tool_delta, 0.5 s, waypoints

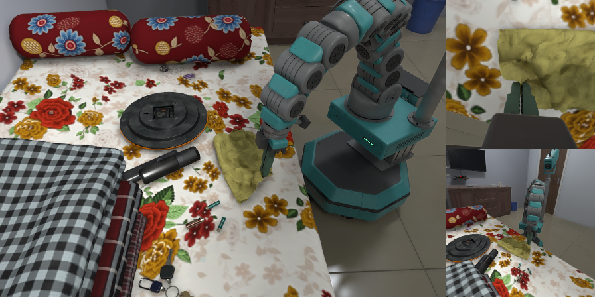R 107 705 629, -11 99 -3, -29 0 96, 2. Camera 771, -1 70 71, 100 1 0

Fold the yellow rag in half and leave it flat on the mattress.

R492500490500537500498
